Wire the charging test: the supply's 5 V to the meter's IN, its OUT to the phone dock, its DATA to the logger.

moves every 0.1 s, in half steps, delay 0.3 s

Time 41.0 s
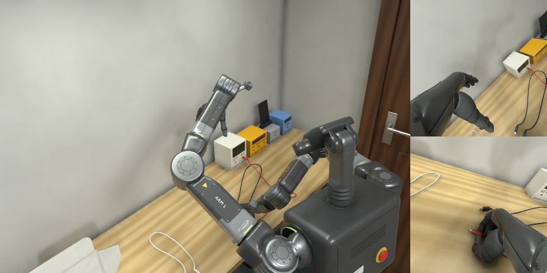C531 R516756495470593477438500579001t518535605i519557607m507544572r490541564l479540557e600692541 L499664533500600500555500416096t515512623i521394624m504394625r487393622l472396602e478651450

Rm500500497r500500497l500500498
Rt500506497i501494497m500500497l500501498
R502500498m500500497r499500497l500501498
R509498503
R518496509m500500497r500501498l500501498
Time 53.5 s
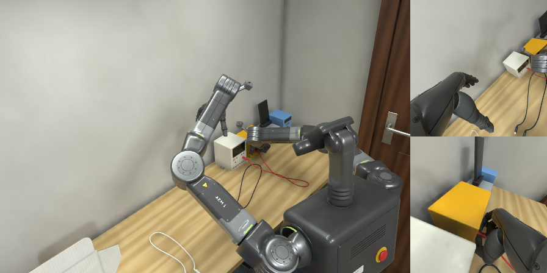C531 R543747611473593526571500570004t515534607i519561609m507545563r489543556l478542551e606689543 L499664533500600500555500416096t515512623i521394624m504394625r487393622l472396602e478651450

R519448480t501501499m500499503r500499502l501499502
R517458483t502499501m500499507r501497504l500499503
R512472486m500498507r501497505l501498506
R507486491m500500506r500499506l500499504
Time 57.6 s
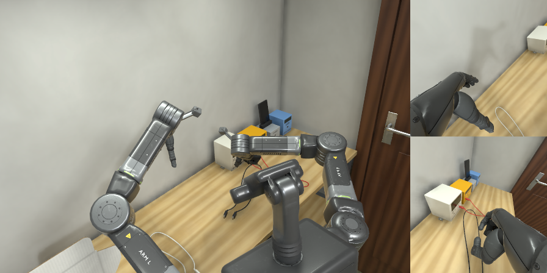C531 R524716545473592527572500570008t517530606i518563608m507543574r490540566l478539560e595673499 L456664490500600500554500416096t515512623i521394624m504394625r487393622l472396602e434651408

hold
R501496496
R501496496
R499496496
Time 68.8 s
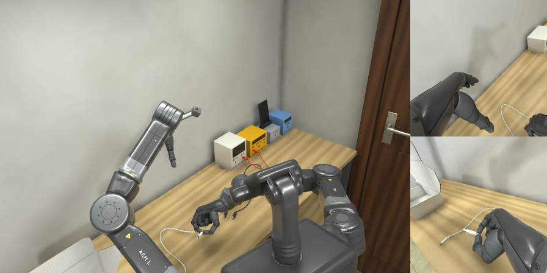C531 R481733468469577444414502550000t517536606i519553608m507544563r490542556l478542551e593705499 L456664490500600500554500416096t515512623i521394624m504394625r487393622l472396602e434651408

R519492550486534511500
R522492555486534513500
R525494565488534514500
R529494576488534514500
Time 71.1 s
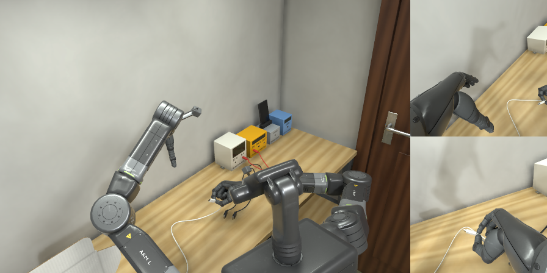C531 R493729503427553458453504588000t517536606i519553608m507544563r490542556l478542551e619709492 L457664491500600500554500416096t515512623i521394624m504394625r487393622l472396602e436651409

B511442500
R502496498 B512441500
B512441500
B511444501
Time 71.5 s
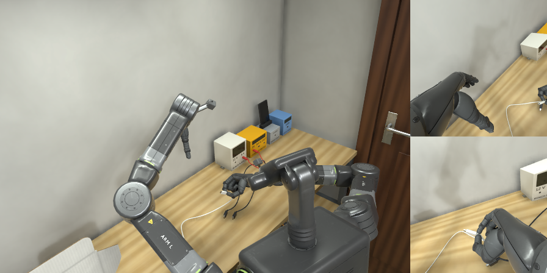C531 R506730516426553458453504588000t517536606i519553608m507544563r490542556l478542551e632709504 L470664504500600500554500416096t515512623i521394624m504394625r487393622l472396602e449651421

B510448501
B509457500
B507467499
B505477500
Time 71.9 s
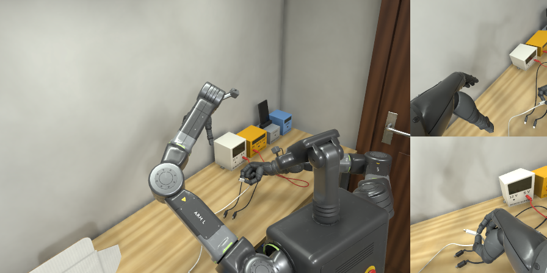C531 R524730533426553458452504588000t517536606i519553608m507544563r490542556l478542551e649709522 L488664521500600500554500416096t515512623i521394624m504394625r487393622l472396602e466651438

B502489500
hold
hold
hold
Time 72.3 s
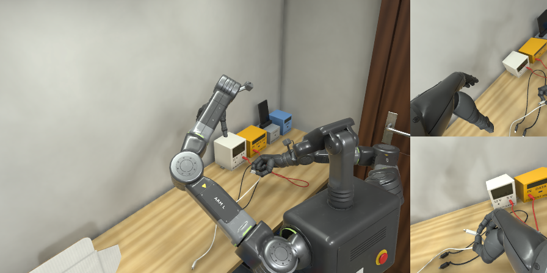C531 R535730544426553458452504588000t517536606i519553608m507544563r490542556l478542551e660709532 L499664532500600500554500416096t515512623i521394624m504394625r487393622l472396602e477651449

hold
hold
hold
hold
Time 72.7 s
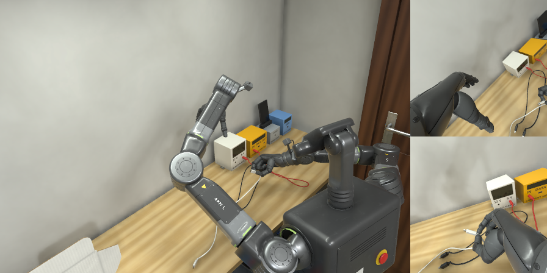C531 R535729544427553458452504588000t517537606i519553608m507544563r490542556l478542551e661709533 L499664531500600500554500416096t515512623i521394624m504394625r487393622l472396602e478651449

hold
L499498496
R500498498 Li499500500m500513500r500505501
Li497500500m500539491r500528499l501515506
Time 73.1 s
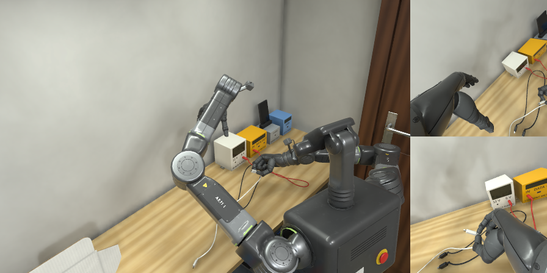C531 R536729544426553458453504588000t517537606i519553608m507544563r490542556l478542551e661709533 L500664532500600500554500416096t515512623i521394624m504394625r487393622l472396602e478651450

Li495500500m501557468r501560478l505546502
Li495500500m502547453r502559452l507564478
Lm502524459r503536447l506548454
Lr502509466l503521458
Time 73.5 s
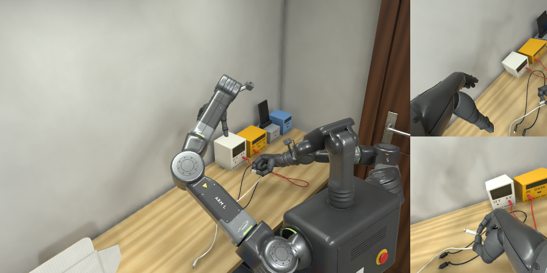C531 R536729544426553458452504588000t517537606i519553608m507544563r490542556l478542551e661709533 L500664532500600500554500416095t515512623i520394624m504409625r487402623l472398604e478651450

Ll500500478
Lr500499497l501500495
Lr500500498l501500498
L495500495r500500499l501500498
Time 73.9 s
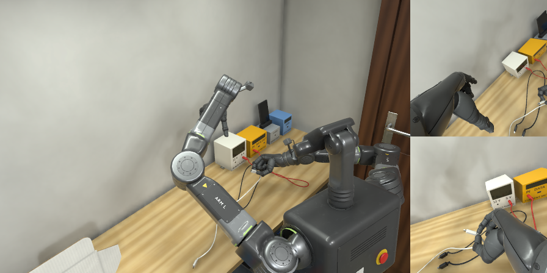C531 R536730544426553458452504588000t517537606i519553608m507544563r490542556l478542551e661709533 L500664532500600500554500416072t515512623i515395624m506456576r490460570l478462567e478651450

L484506491504500497500
L471512487505502495500
L460520481507502493500l500500499
L453526474508502490500e451528454
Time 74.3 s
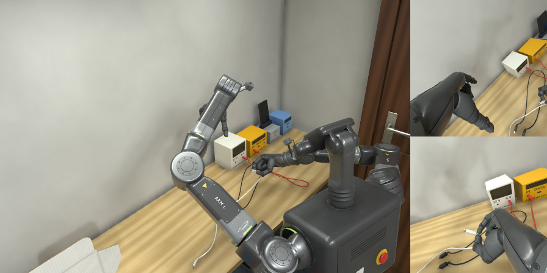C531 R536730544426553458452504588000t517537606i519553608m507544563r490542556l478542551e661709533 L499664532500600500554500416072t515512623i515395624m506456575r490460566l479461561e478651449

L445534465512502488500e443534441
L442540457512504488500e439546429
L442548447514504485500e439552419
L445552441514502485500e444556412
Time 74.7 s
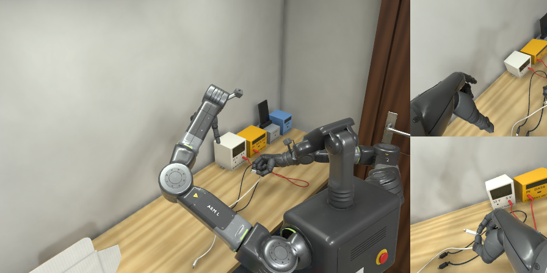C531 R536730544426553458452504588000t517537606i519553608m507544563r490542556l478542551e661709533 L491669528506600505553502415072t515512623i515395624m506456575r490460566l479461560e470656443

L450552436514500487500e453552403
L460554432512500488500e462554399
L469552428510500488500e473548401
L479546428510502488500
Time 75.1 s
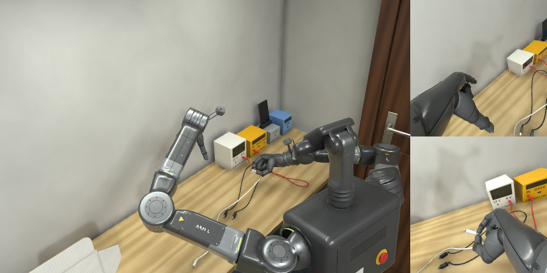C531 R536729544426553458452504588000t517537606i519553608m507544563r490542556l478542551e661709533 L480680518515598515551505414072t515512623i515395624m506456575r490460566l479461560e457666426

L486542433508502490500
L492540441507500493500
L498530452505500493500
L501522461503500495500
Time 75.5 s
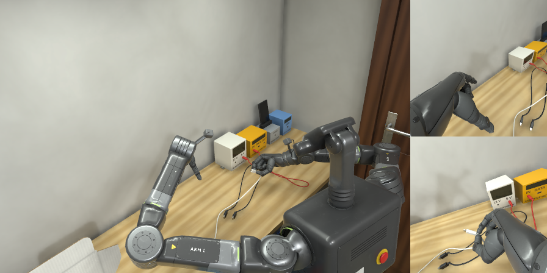C531 R536729544426553458452504588000t517537606i519553608m507544563r490542556l478542551e661708532 L474690504523594523551508415072t515512623i515395624m506456575r490460566l479461560e451676405

L503514473501500496500
L504506485
hold
hold
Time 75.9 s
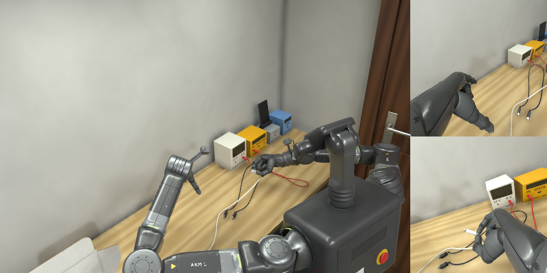C531 R536729544426553458452504588000t517537606i519553608m507544563r490542556l478542551e661708532 L473697494527592526552509415072t515512623i515395624m506456575r490460566l479461560e451683389

hold
hold
L502496498
hold
L502496498
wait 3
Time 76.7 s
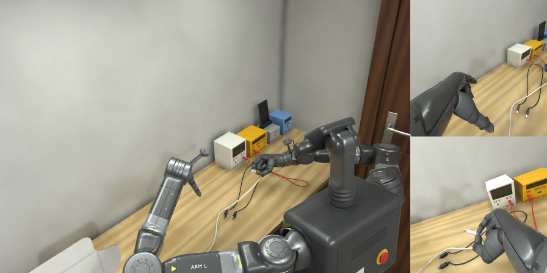C531 R535729544426553458452504588000t517537606i519553608m507544563r490542556l478542551e661708532 L473697494528592526552508415072t515512623i515395624m506456575r490460566l479461560e451683389

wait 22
L522496512502500502500t500495502i500511502
L544498529t500489502i500517502
L569500549505500503500t500489501i500516501e495488566
L583502559505500505500t500488500i500511500e498482582
L592504563505500507500t500490500i500511500e502484595
L592504561507500507500t500489500i500512500e509486598
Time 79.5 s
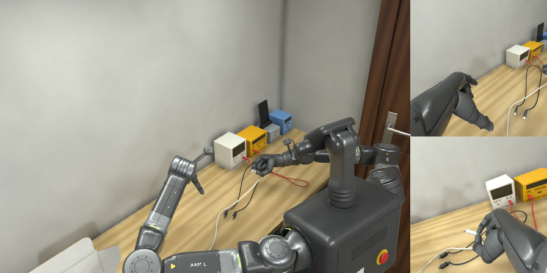C531 R535729544426553458452504588000t517537606i519553608m507544563r490542556l478542551e661709532 L479697498527592527552510415058t515505625i515408626m506456575r490460566l479461560e450681397

L594510561507500505500t500488500i500511500e518486604
Rr500501499 L591514559507498505500t500490500i500512500e524490605
L592516561507498507500t500490500i500505500e533490608
L590520560507500507500t500491500i500506500e540494605
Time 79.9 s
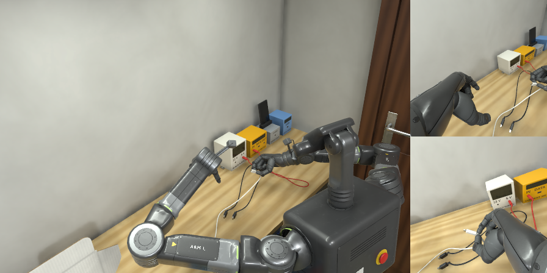C531 R536729544426553458452504588000t517537606i519553608m507544563r490542556l478542551e661709533 L495698510524592531551515415040t515494625i515420626m506456575r490460566l479461560e451679412

L588526560509500507500t500490500e546500600
L583532559509500507500t500499499i500505499m500500499
L573548558507500505500t500495499i501509498m500500497r500500498l500499498
L560560555505500503500t500497500i500501500m499500500r500500499l500499500
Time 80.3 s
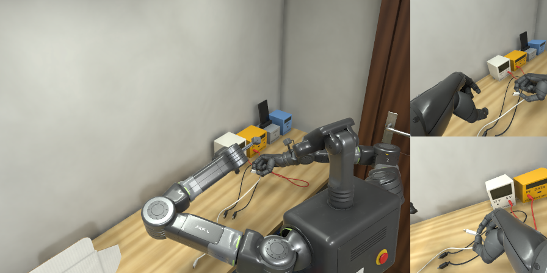C531 R536730544426553458452504588000t517537606i519553608m507544563r490543556l478542551e661709533 L514702523519592535551521417023t515481625i515429626m506457575r490460566l479461560e458677434

L535558539t500495500i500502500m500500501l501500500
L516548524t500500501i499498501r500500501l500500501e516526524
L504536513t499497500i499501500e508518511
L504530511t500496499i500503499m500500499e508518511
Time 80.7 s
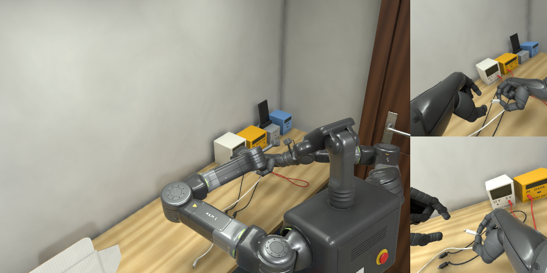C531 R536730544426553458452504588000t517537606i519553608m507544563r490543556l478542551e661709533 L530712536516591539550526418014t515475624i516437624m506457573r490460565l478461559e468681452

L503522508t500497500i500501500m499500500e505516507
L503516504t500497499i500502499m499500500e505512505
Lt501494499i501506499m500500498r500500498l501500498
L500500498t500501500i500499500m500500501r500500501l501500500
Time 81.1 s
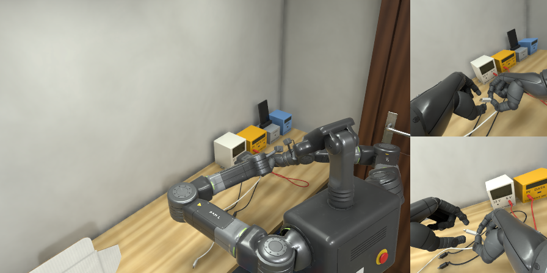C531 R536730544426553458452504588000t517537606i519553608m507544563r490543556l478542551e661709533 L532721541516591539550527418010t515471624i515437625m506457574r490460566l478461560e471686456

Lt500498500i500501500m501500500r500500499l501500500
Lt499501501i499498501m500500502r500500501
Lt500497501i500502501
Lt500497501
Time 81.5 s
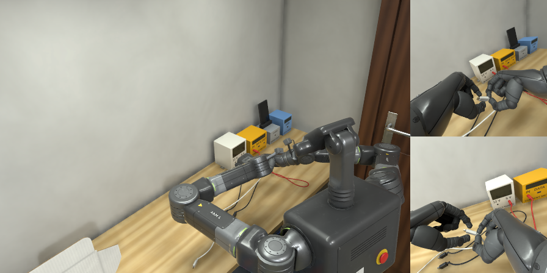C531 R536729544426553458452504588000t517537606i519553608m507544563r490543556l478542551e661709533 L533723541516591539550527418004t516468623i516440624m506457573r490460565l479461559e472687457

Lt500495500i500504500
Lt500494500i501505500
Lt500494500i501505500
Lt500500499i501505500
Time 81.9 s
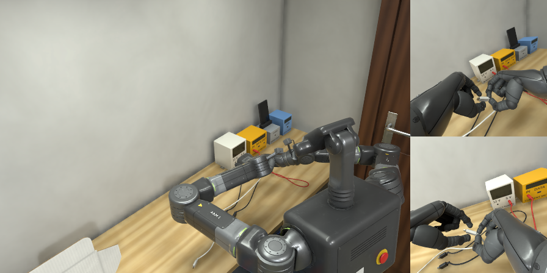C531 R536730544426553458452504588000t517537606i519553608m507544563r490543556l478542551e661709533 L533723542516591539550527418004t515467625i516439626m506457575r490460566l479461559e472687457

Lt500501499i500505500
Lt500493498i500503499m500500499
Lt501487497i501506497m500500498r500500498l500500499
Rt501505498i501495497m500500501r500500501 L500498498502502502500t501483496i502509496m500500497r500500497l500500497
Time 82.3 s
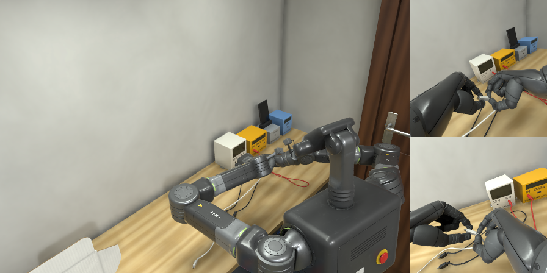C531 R536730545426553458453504588000t517537606i519553608m507544563r490543556l478542551e661709533 L533723541516591539550527418000t515464625i517444626m506457575r490460566l479461559e472687457

Rt500499500i500503499m499499505r500500503l500499501 L499498496507506505500i502511496m500500497
Rt500494499i499511499m499499509r500498507l501498506 L499498496512512508500t501487496m500500497r500500497
R499498496498496498500t500491501i498514500m500499506r500497508l500498505 L499498496519516513500i501512495m500500497r500500497l501499498
R500498498496494499500t500490502m500500503r500498506 L499500494523520514500m500500497l501499498
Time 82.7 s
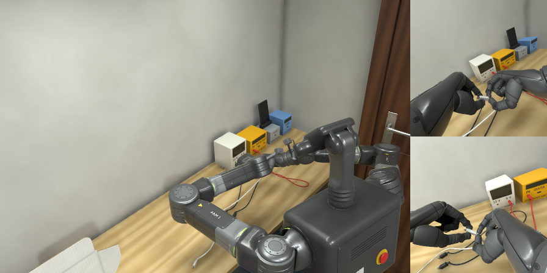C531 R536729545426553458453504588000t517537606i519553608m507544563r490543556l478542551e661709533 L533723541516590540550527418000t515462625i516444626m506457573r490460564l479461558e472687457

R500498498493490497500t500495501m500500502r500499503l500500502 L499500494525524516500m500500497r500500497l501499498
R500500498491488495500m500500504r500500502 L499500494525524516500t502488496i502512496m500500497l500500498e479514475
R498498498491484495500t500500499l501500502 L501500494525524516500m500500497r500499497l500500498
R498500498489484496500 L499500494523522516500
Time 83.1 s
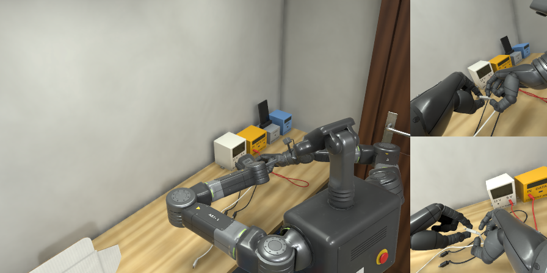C531 R536730544428552454450506586012t517528607i517567608m506543571r490540564l478539556e660707533 L533723541513586550536543417000t514461625i516444625m506457569r490460561l479460555e468690452

R498496498489482496500l500500502 L499500494523522516500m500500497l500499498
R497496496489482496500 L499500494525524516500
R497496494489484496500 L499500496525524516500m500499498r499499499
R495496495489486496500 L497502496525522516500e487524472
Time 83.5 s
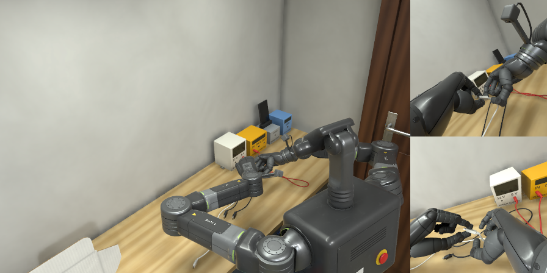C531 R536730544434551445442513581013t518527607i517567608m506543574r490540566l479539558e659707534 L532723541512578561518558421000t514461625i516444626m506456566r490459558l479460553e465693448

R493494495491486497500 L499502496523522516500
R493492493494488499500 L499500494523524516500m500499499r500499499l500499499
R493494493496494499500 L499500494525524516500
R493492493 L495500497525522516500
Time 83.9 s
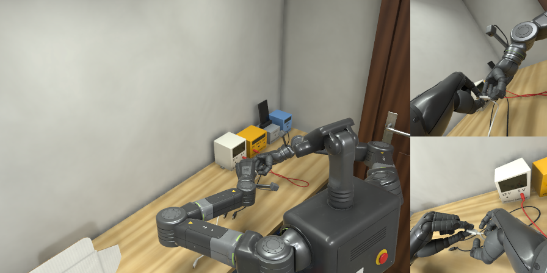C531 R536729543443548433434521572013t518527606i517567608m506543574r490540566l478539560e655708535 L532723541515568572497573431000t514461625i516444626m506456563r490459557l478459552e462698443

R495492493 L497500496525524516500
R497494494 L497500496519518513500
hold
hold
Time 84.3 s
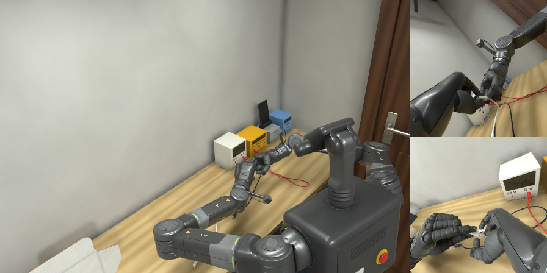C531 R534728542447546429430524567013t518527606i517567608m506543574r490540566l478539560e652709536 L532723541519557580478582447000t514461625i516444626m506454563r490458556l478458551e460705437

L500498498502500500500
L500498498
hold
hold
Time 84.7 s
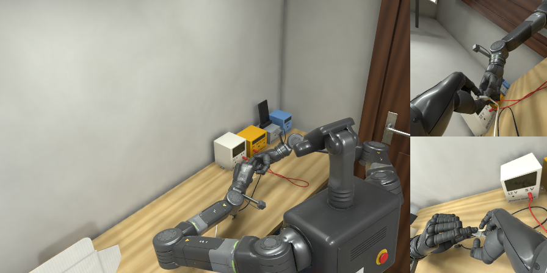C531 R534728542447546429430524567013t518527606i517567608m506543574r490540566l478539560e652708536 L532723541523552582469584455000t514461625i516444626m506454563r490458556l478458551e460711433

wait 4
R502496500
Rt500503500i500497500
Rt500505500i501495500
R500496498i501495500
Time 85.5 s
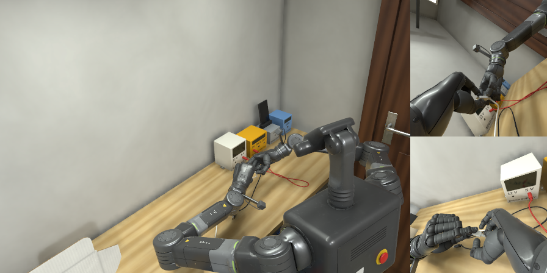C531 R534728542447546429430524567013t518527606i517567608m506543574r490540566l478539560e652708536 L532723541523552583469584456000t514461625i516444626m506454563r490458556l478458551e460711433

Ri501495500
Ri500495500
Rt500501500i500495500
Rt500502500i500495500
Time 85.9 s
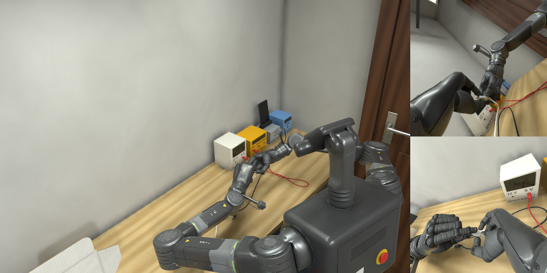C531 R534728542447546429430524568007t518531607i518563608m506543574r490540566l478539560e652708536 L532723541523552583469584456000t514461625i516444626m506454563r490458556l478458551e460711433

Rt500503500i501494500
Rt500500499i500498499
Rt501502498i501497497m500500498r500500499l501500499 Lt503488496r500499500
Rt501505496i501495495m500500497r500500497l501500497
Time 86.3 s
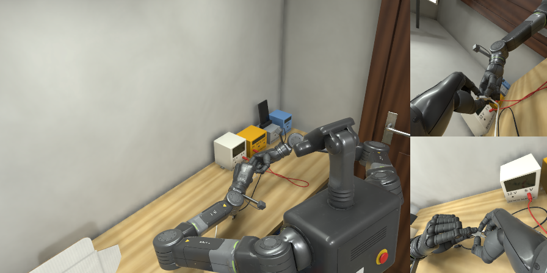C531 R534727542447546429430524568003t517533607i518558609m506543574r490540566l478539560e652708536 L532723541523552583469584456000t514461625i516444626m506454563r490458556l478458551e460711433

Rt500507497i501494496m500500497
Ri501492496m500500497r500500497
Rm500500497r500500497l500500498
Rm500500497l500500498
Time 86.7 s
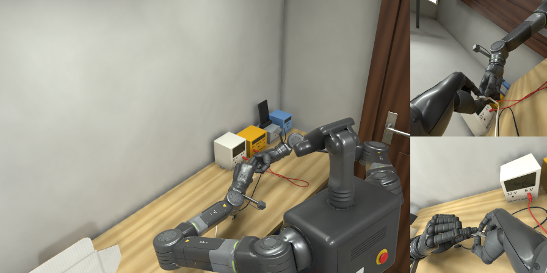C531 R534728542447546429430524567002t518534605i518558608m507543572r490540564l479539558e652708536 L532723541523552583469584456000t515461625i516444626m506454563r490457556l478458551e460711433

Rm500500497r500500497l500500498
Rm500500497r500500497l501501498
Rt501507497i502491495m500500497l501501498 Lt502491497i502509497
Rt501510495i502488493m500500497r500501498l500501498 Lt501497499i501503499
Rt501511495i503487492l500500498 Lt500501500i500499500
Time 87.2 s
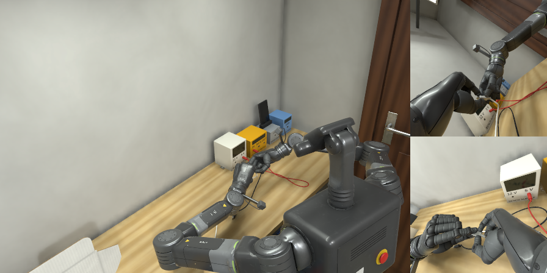C531 R534728542447546429430524567001t518534606i518558608m507543567r490540560l479540554e652708536 L532723541523552583469584456000t515461625i516444626m506454563r490457556l478458551e460711433

Rt501512495i503486492m500501498r499501498l500501498 Lt500501500i499499500
Rl500501499 Lt500502500i499498500
Lt500502500i499498500
Rm500501499r500502499 Lt500507500i499494500m500500502r500501501l500501501
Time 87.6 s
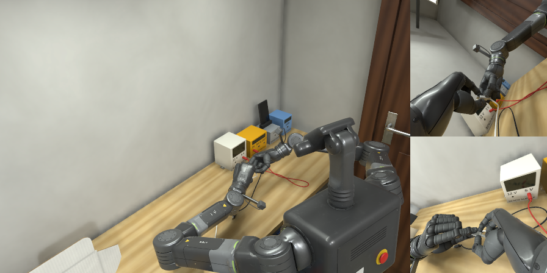C531 R534728542447546429430524567001t517535605i518557608m507543564r491541558l479541552e652708536 L532723541523552583469584456000t515462625i516443626m506454563r490457556l478458551e460711433

Lt500511500i499490500m500502506r500500503l501502504
Li500492500m500501504r500501504l500501503
Lt500505499m500501507r500503504l501502505
Lm500499504r500502506l500501503
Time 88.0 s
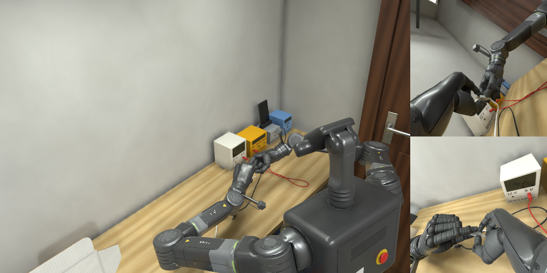C531 R534727542447546429430524567002t517535606i518557609m507545563r490542556l478542551e652708536 L532723541523552583469584456007t515469625i515437626m506455565r490458557l478459552e460711433

Ll500500503
L499496494m500500502l500500502
L492484477m500500502r500500502
R504498499 L483472458498500500500l500500501e476466470
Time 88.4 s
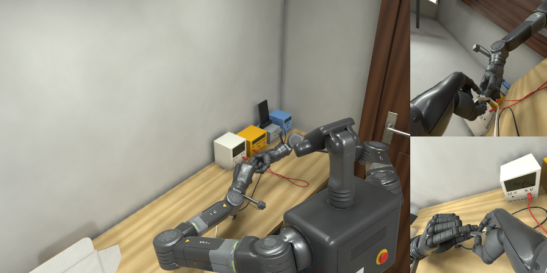C531 R534727542447546429430524567002t517535606i518557609m507545563r490543556l478542551e652708536 L532723541523552583469584456014t515473624i516432626m506455571r490460564l478460557e460711433

R516498511504508497500 L473464448487492498500m500500502l500500501e470428467
R533498527507516495500 L466462447477482496500r500500501e473400470
R543496539511524494500 L465464451471478497500m500501501e481392473
R548500544513530492500 L466472457469476495500e488400476
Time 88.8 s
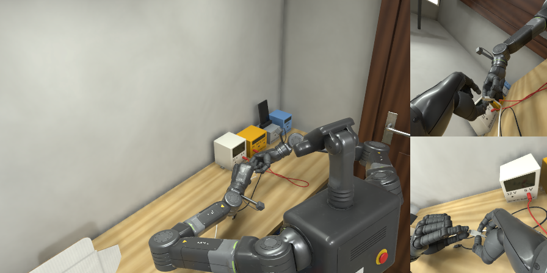C531 R535728543446547430432524569001t517535606i518557609m507545563r490543556l478542551e653708536 L529719534521554581470583452014t515473624i516432626m506456573r490460566l478460558e456704428

R547500549512534490500 L465474461468476493500l501501501e496410476
R545504549512534488500 L461476464468476491500e502416475
R541502550512532488500 L460474466470476489500e503424471
R539506548512532488500 L460476466471476487500e505430469
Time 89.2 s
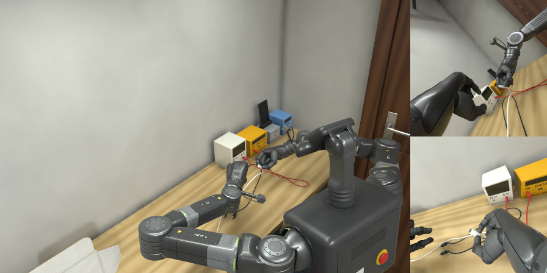C531 R544729553436556446449522583001t517534607i519555608m507545563r490543556l478542551e662703533 L521714525511570571483571432014t515473624i516432626m507457574r490460566l478460559e453684423

R537504550510534488500 L458476467471476485500
R535506549510534486500 L455476465471476485500
R535506549509534484500 L451476466473476482500
R533508549509534484500t502513492i502490493 L447478465474476480500
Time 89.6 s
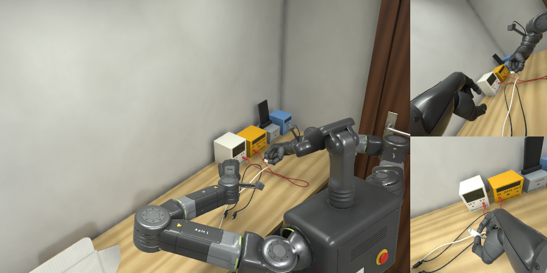C531 R552730563432564464469518593001t517534607i519555608m507545563r490543556l478542551e667700531 L513710519507581558499558419014t515473624i516432626m507457574r490460566l479461560e453673417

R529508548507534484500 L443478463476476480500
R527510548505534485500 L439476462476476478500e504478442
R525510550505534485500e480496512 L432474459477476475500e506486438
R523512549505532483500 L427474454479478475500e503500437
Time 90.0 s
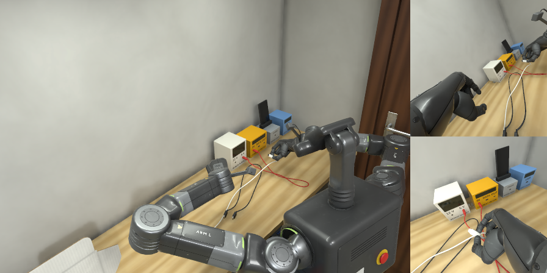C531 R559732575433573485494514599001t518534607i521554607m507545563r490543556l478542551e668699531 L503706511510590543521541411014t515473624i516432626m507457574r490460566l479461560e454663408

R521510549505534483500 L416472450482478477500e501514433
R519514550503534483500 L412472446484480476500e501524435
R517516550501534484500t502514491i498491495 L423476454489484482500e501524449
R513516551501534484500 L441482466492490489500
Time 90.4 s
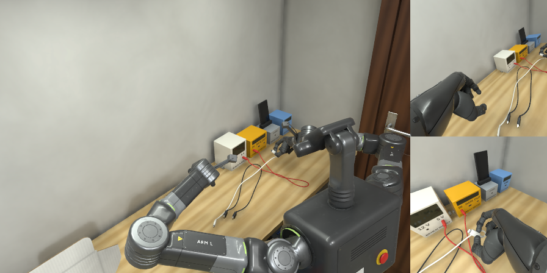C531 R564735587440580503519510598001t518534608i523554607m507545563r490543556l478542551e664699533 L489701502519593532541522411014t515473624i516432626m507457574r490460566l479461560e455661395

R509516551499534484500 L468488481495496495500
R507518552499534484500 L490494492498498498500
R503518554499534484500
R500520557498534486500
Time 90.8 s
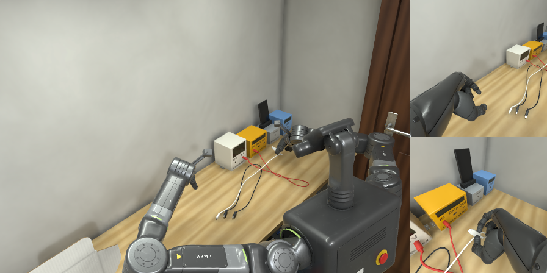C531 R568740600454587518546506589001t518534607i521554607m507545563r490543556l478542551e652700538 L473697494528592527552509415014t515473624i516432626m507457574r490460566l479461560e455666383

R488522561498530488500
R480522562498524490500e406500510
R475516553499516494500e416498505
R477508541e437498501
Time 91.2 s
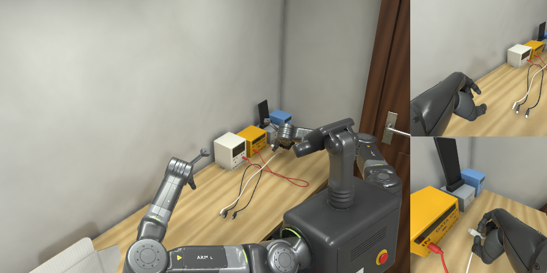C531 R568745612468591526566502575001t518534607i520554607m507545563r490543556l478542551e636701542 L474697494527592527552509415014t515473624i516432626m507457574r490460566l479461560e455666383

R485504521t503514491i500491496
hold
hold
hold
